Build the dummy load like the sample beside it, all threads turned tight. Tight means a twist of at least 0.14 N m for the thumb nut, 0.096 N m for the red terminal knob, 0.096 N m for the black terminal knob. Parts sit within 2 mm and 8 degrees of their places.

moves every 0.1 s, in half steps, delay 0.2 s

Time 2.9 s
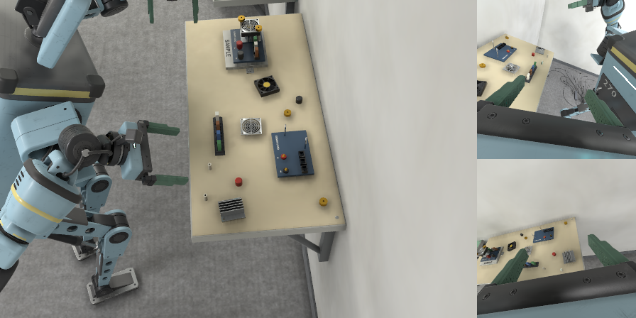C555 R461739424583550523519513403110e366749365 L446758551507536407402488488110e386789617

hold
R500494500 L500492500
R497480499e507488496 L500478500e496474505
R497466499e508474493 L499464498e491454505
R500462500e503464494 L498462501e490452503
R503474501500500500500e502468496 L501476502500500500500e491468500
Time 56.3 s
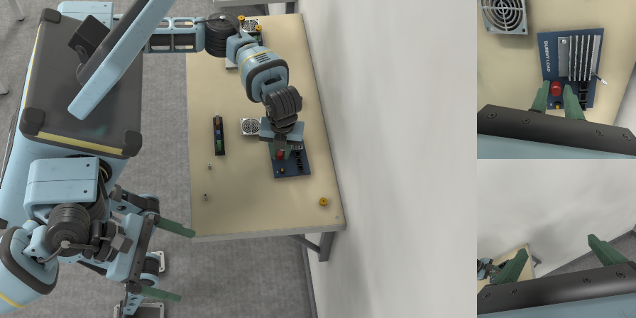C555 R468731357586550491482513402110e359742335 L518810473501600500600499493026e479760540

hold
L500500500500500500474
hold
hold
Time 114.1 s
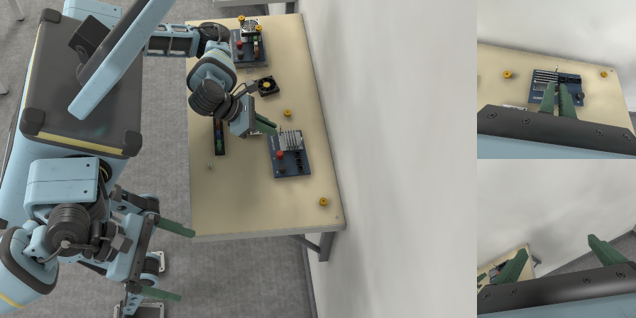C555 R468731357586550491482513402110e359742335 L514791480579562500501499400009e471780554

hold
hold
hold
L502502508e499492510
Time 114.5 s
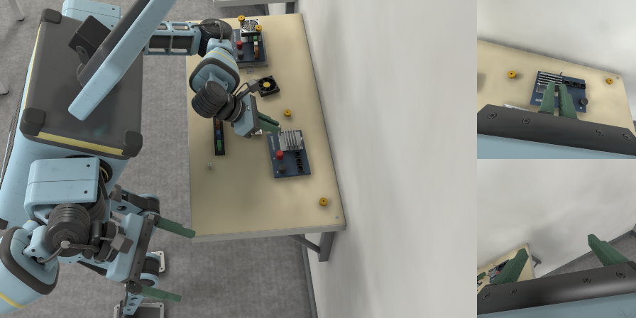C555 R468731357586550491482513402110e359742335 L516791482578562505507499400009e472777554

L506504515e497484520
L509502520e495482524
L510502522e494484526
L511506524e494484526
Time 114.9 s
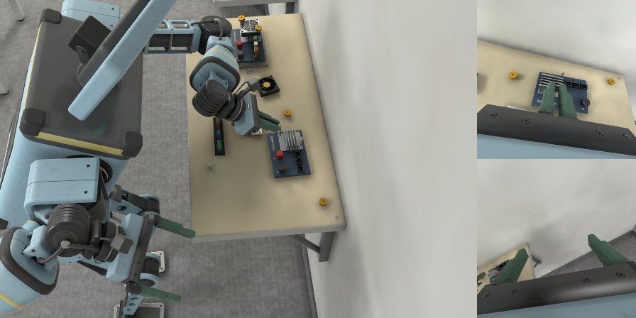C555 R468731357586550491482513402110e359742335 L517792484578562505507499400009e472774557

L508506523e494484526
L508504518e494482522
L506504515e496482516
L506504510e498484513
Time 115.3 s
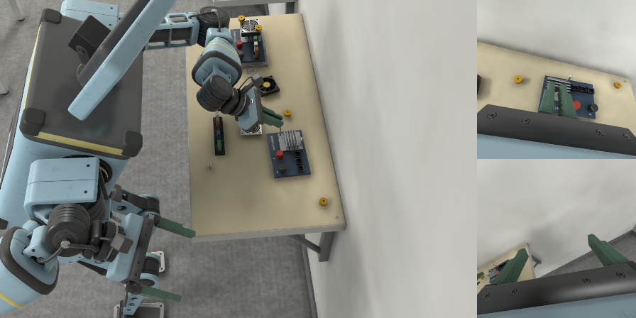C555 R468731357586550491482513402110e359742335 L519793488578562505507499400009e471772562

L504506507e499486507
L502506503e500486504
L500508500e501488502
L500510500e501496502
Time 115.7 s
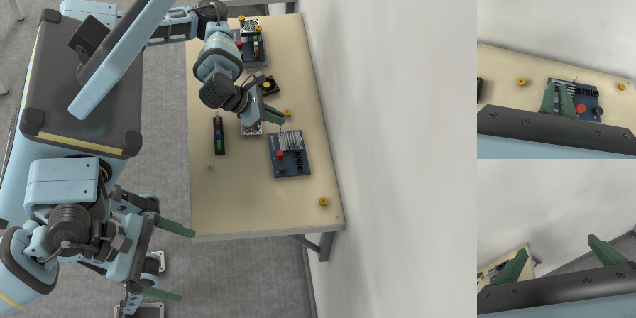C555 R468731357586550491482513402110e359742335 L520794491578562505507499400009e470768565

L500512500
hold
hold
hold
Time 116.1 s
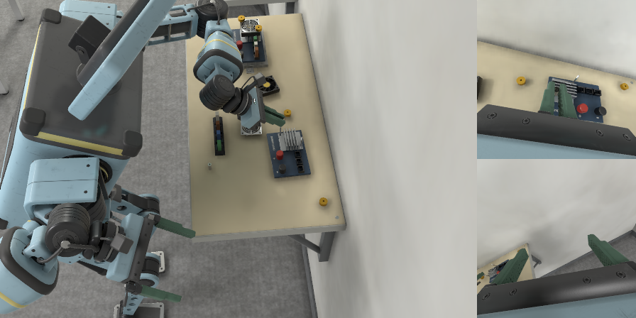C555 R468731357586550491482513402110e359742335 L520796491578562505507499400009e470767565

L500512500
L498520501501500502500
L500514500
L500506500
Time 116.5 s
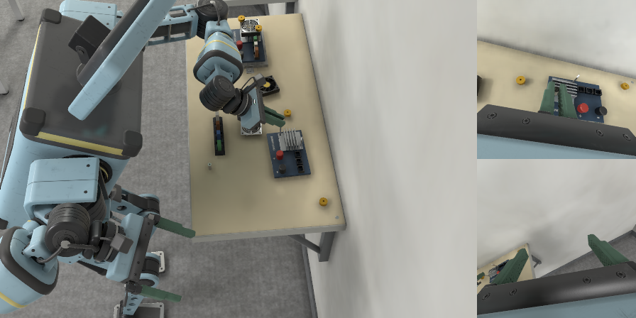C555 R468731357586550491482513402110e359742335 L520797491578562505507499400009e470768565

hold
hold
L500520500
L500538500
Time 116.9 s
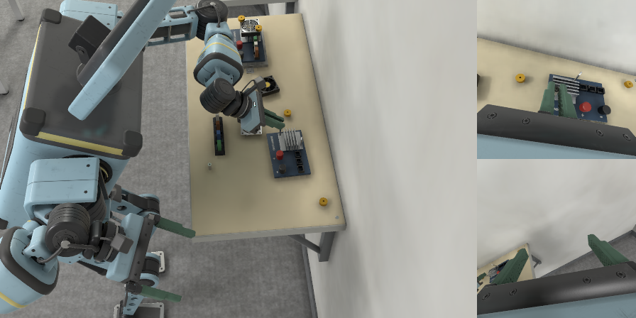C555 R468731357586550491482513402110e359742335 L520799491578563505507500400009e470769565

L500536500
L500524500
L500514500
L500506500500500500510
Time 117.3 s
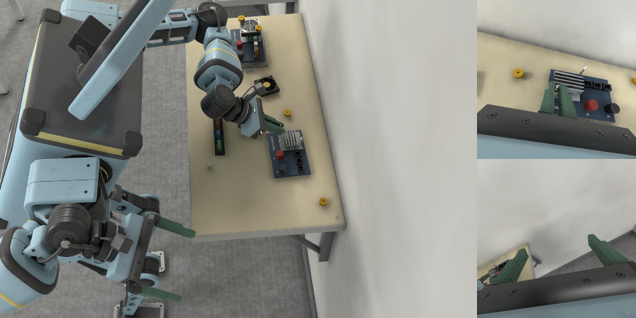C555 R468731357586550491482513402110e359742335 L520805491578563505507500400009e469772565

L500502500500500500508
hold
hold
hold
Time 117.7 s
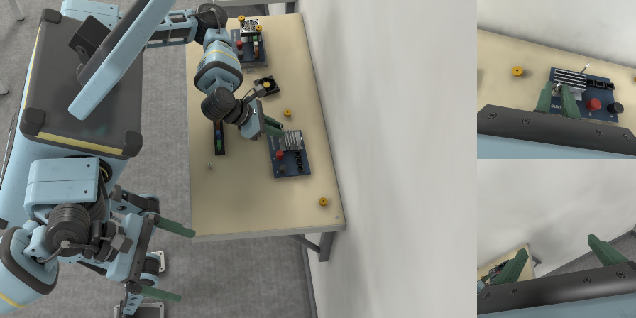C555 R468731357586550491482513402110e359742335 L520807491578563505507500400017e469773565

hold
L496486500
L489472497500502500500
L478468494500508500500
L469470490499516503519e497478515
L467478487499524503500e492478523
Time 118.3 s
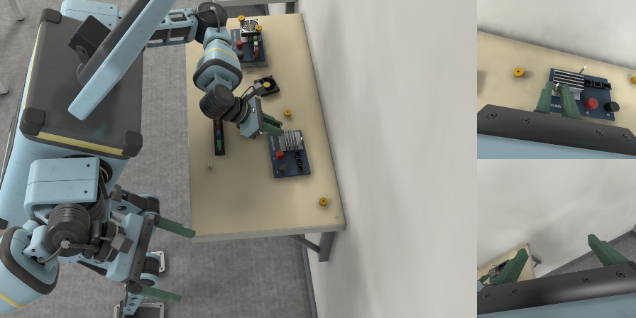C555 R468731357586550491482513402110e359742335 L518804491578563505506500400017e469772565

L468486484500532504500
L467492482500536504500
L467492482500536504500
L465494483500534504500
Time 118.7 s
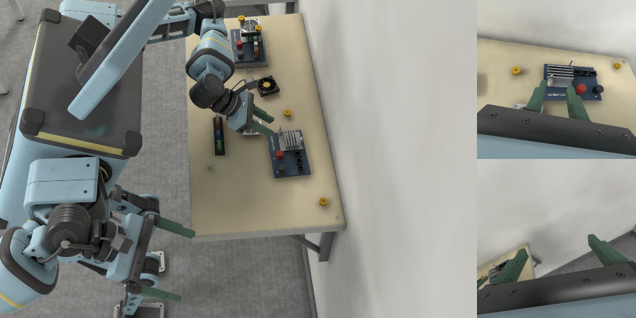C555 R468731357586550491482513402110e359742335 L511799488576564491489500401036e467768570

L465496483500534504500
L464496481502536503500e484482528
L464496481502536503500
L462498482503536505500
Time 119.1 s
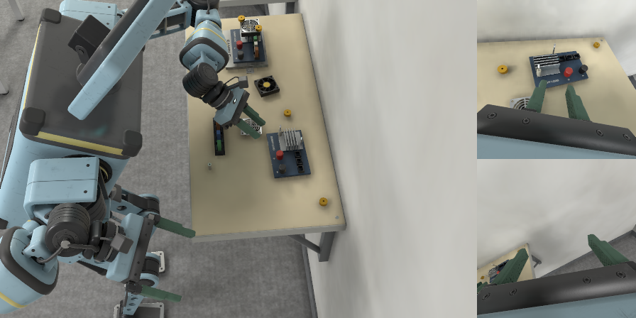C555 R468731357586550491482513402110e359742335 L503798484569567472463499407036e463766577

L463498484503536505500
L463498484502536503500
L461500483502536503500
L461500483502536503500e491480512
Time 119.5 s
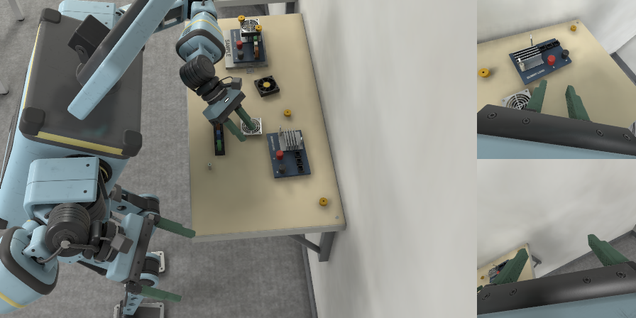C555 R468731357586550491482513402110e359742335 L495797480557569456439500421036e460763582

L462500485504536502500
L462500485504536502500
L460500486504536502500
L460500486505536504500
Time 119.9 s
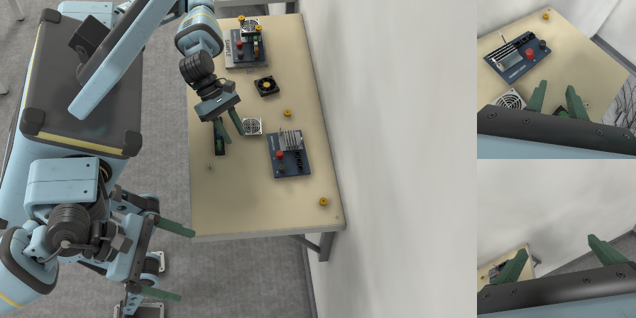C555 R468731357586550491482513402110e359742335 L487797477542571444420500440036e458759585

L460502486505536504500
L463502487504534502500e503482498
L464502489503534501500
L467502491503530501500
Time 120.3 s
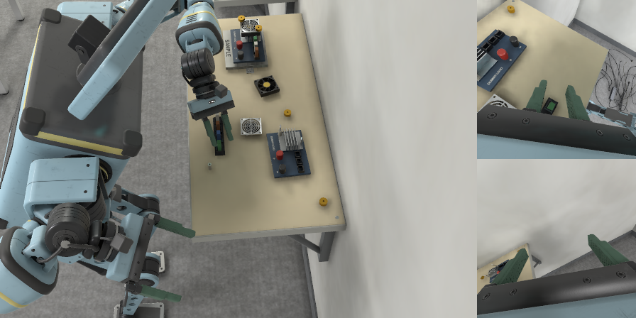C555 R468731357586550491482513402110e359742335 L478797474524574437407499464036e458757586

L473502493503524501500
L480502493503518501500
L485502495503514501500
hold
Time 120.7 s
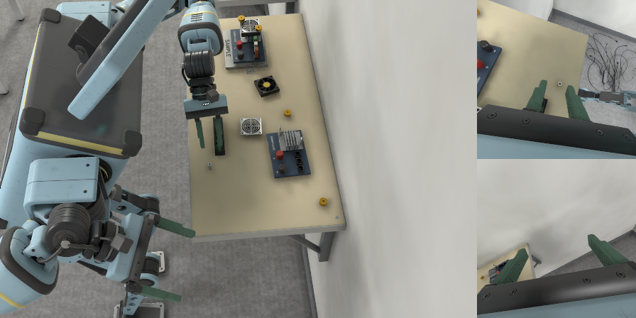C555 R468731357586550491482513402110e359741335 L471797472509575435401500485036e459754585

hold
hold
L501512493500500500494
L502526483
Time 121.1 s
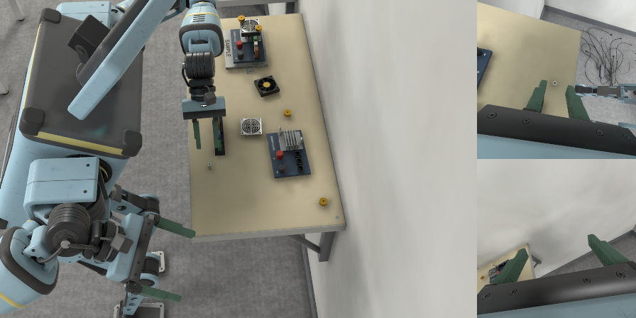C555 R468731357586550491482513402110e359741335 L469797471505576435400500492036e459754584

L502534478
L502536478
L502538478e515518478
L501534481
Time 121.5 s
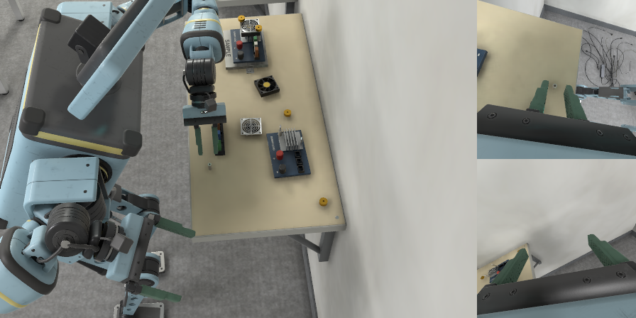C555 R468731357586550491482513402110e359741335 L469802468505576435400500492030e462758581

L502526487
L501518493
L501510497
hold
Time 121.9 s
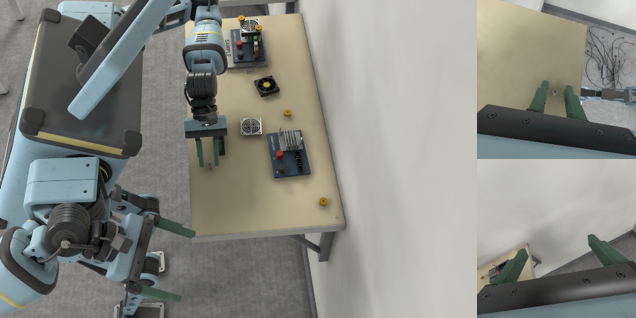C555 R468731357586550491482513402110e359741335 L469809464505576435400499492030e464762577

L500500500
L500500500500500500470
hold
hold
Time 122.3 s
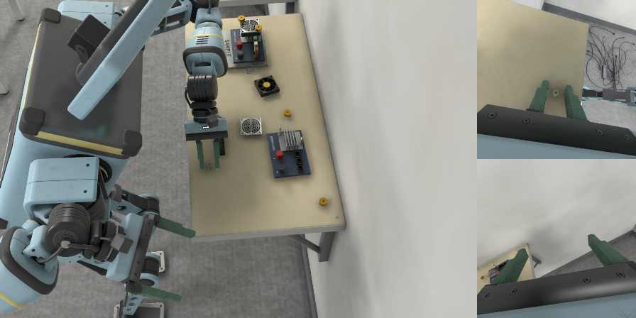C555 R468731357586550491482513402110e359741335 L469811464505576435400500492030e464763577

hold
hold
hold
L500486500
L504472500500498500500
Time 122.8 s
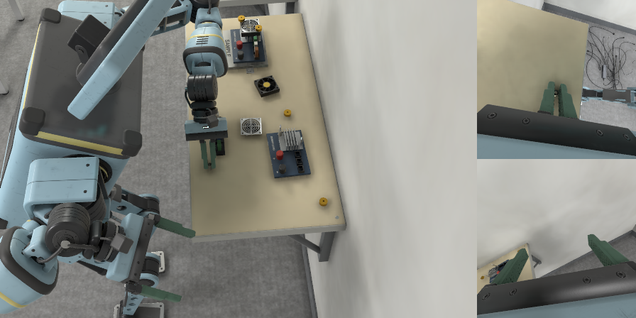C555 R468731357586550491482513402110e359741335 L469811464505576435400500492009e464763577

L518466503500490500500
L533466506500482500500
L543472508500474500500
L549476509500468500500e502488499
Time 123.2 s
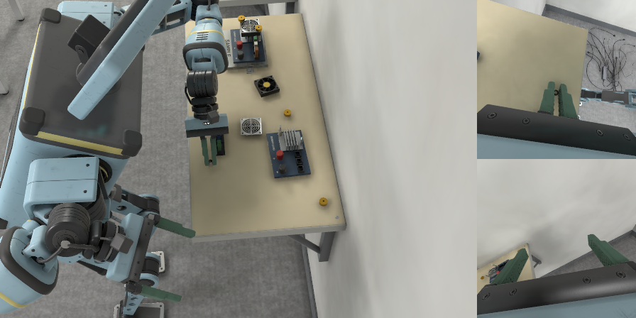C555 R468731357586550491482513402110e359741335 L471806464507576436401500488009e464760577

L552480510500464500500e504488495
L552482510500464500500e506490494
L552484510499464498500e506492494
L553484511501464497500e507494489
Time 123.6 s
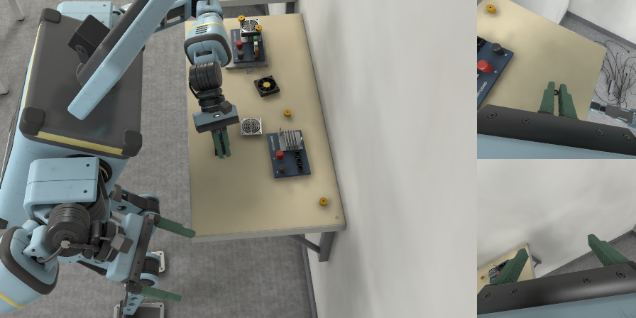C555 R468731357586550491482513402110e359742335 L482800466521576439406499466009e465757577

L553484511502464499500e510494485
L553486511500464500500e511496482
L553488511500464500500e512496484
L554488513500464500500e512494481
